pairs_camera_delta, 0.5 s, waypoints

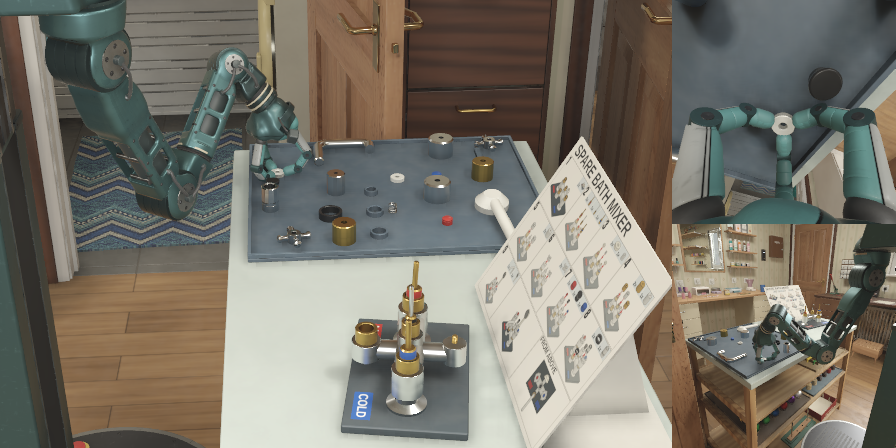R -115 -94 2138, 6 87 49, -100 4 5, 22, tips 0 -21 136, 17 10 136, -15 9 136. Base. Camera 956, -1 -88 -48

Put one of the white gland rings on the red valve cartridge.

position x=+17 y=-27 z=-34 rotation rx=+1.1 ry=+4.4 rz=+0.2 grip=-15 thumb thumb_x=+0 thumb_y=+3 thumb_z=-1 index index_x=-4 index_y=-3 index_z=-2 middle middle_x=+3 middle_y=-2 middle_z=-2 | base forward=+0 left=+0 turn_left=+0.0
